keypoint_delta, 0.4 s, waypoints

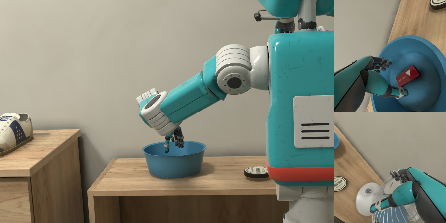R 289 109 1451, 0 100 0, 11 0 99, 63, tips 10 -8 81, 14 69 82, 3 70 83, -8 70 80, -19 69 68. L 1 373 1542, 0 100 0, -62 0 -78, 55, tips 10 1 82, 14 -63 83, 3 -64 83, -8 -64 80, -19 -64 70. Camera 451, -1 17 99, 100 5 0

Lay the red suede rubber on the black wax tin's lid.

R500500500500500499500499499 L502541510486499504510499494t500500500i500500500m500500500r500500500l500500500
